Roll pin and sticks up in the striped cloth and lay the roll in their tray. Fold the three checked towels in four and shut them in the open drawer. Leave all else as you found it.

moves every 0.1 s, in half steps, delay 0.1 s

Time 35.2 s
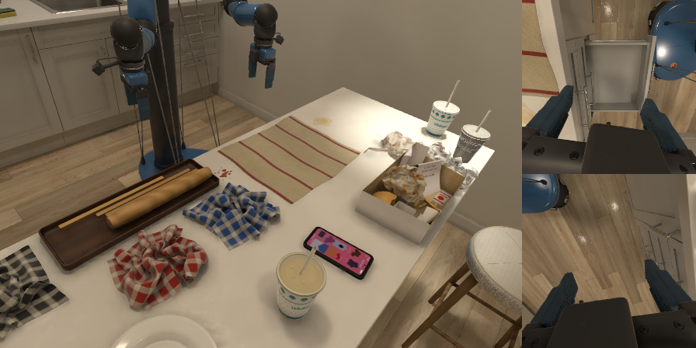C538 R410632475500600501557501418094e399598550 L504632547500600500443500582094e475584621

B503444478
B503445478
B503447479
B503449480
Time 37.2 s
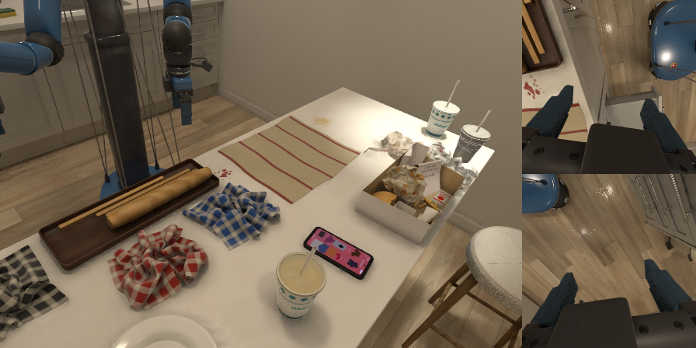C538 R345632426500600501542501409094e347598501 L450632480500600500458500591094e434584557

hold
B501500500
B505500500
B509500501
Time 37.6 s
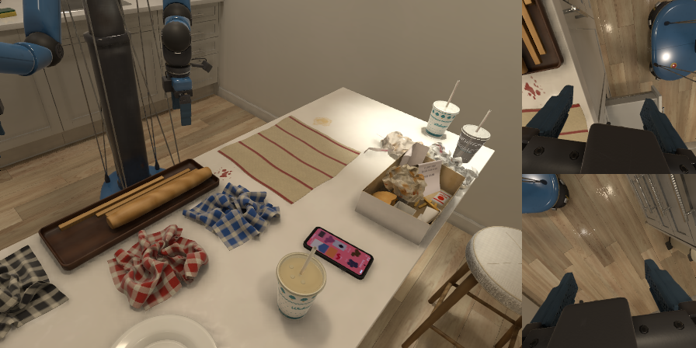C538 R345632425500600501542501409094e347598500 L450632479500600500458501591094e435584557

B513499501
B517499501
B521499501
B524499501
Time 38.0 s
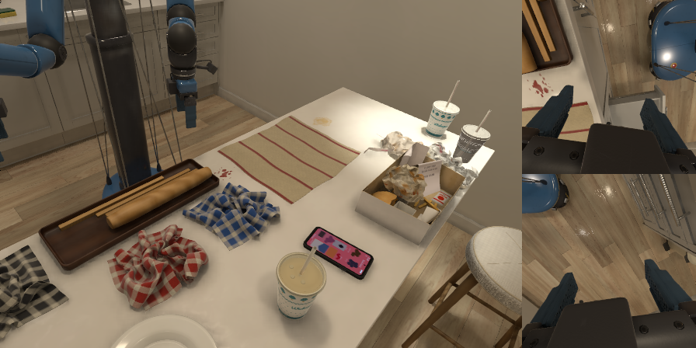C538 R351632420500600501542501409094e353598495 L455632474500600500458501591094e440584552

B527499501
B529499502
B531498502
B533498502
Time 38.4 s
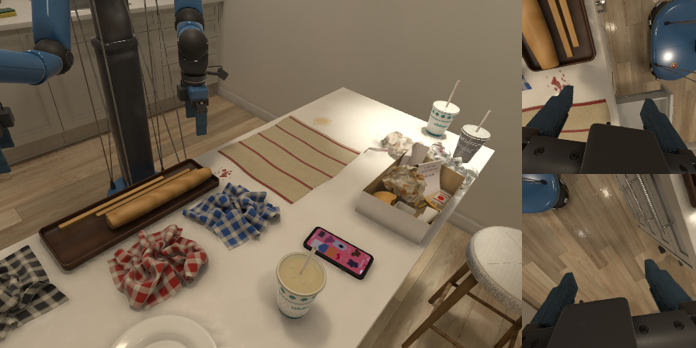C538 R359632412500600501543501410094e359598488 L463632466500600500457501590094e446584545

B535499501
B535499501
B535498502
B535498502
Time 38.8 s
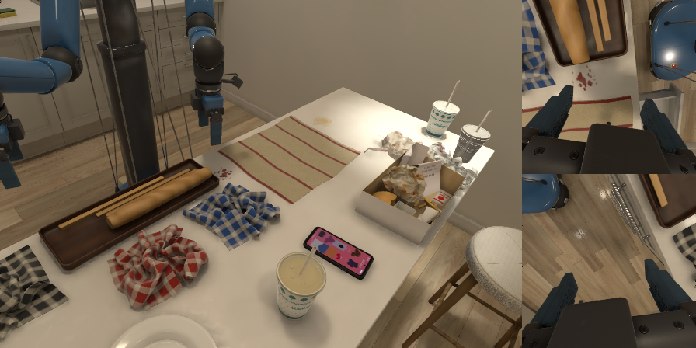C538 R372632399500600501543501410094e373598475 L476632454500600500457500590094e460584532

B534498502
B532499502
B530499502
B528499501
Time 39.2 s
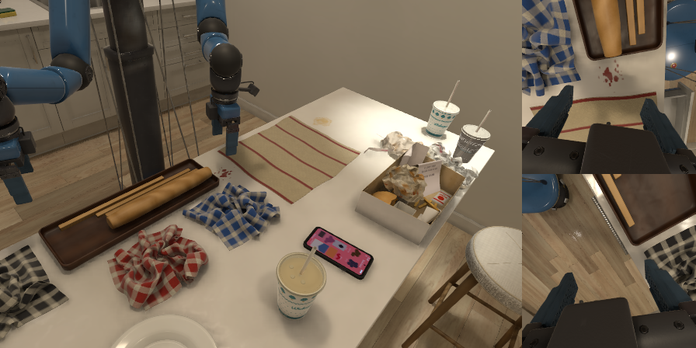C538 R383633388500600501544501410094e384598464 L487632444500600500456500590094e470584522

B526498501
B523499501
B518499501
B514499501
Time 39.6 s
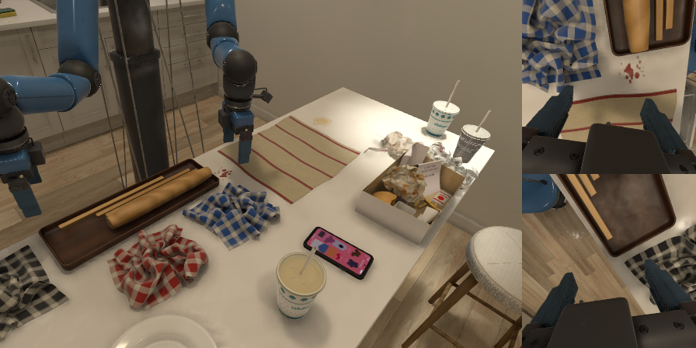C538 R391633381500600501544501410094e391598457 L494633437500600500456500590094e477584515

B511499501
B507500500
hold
hold
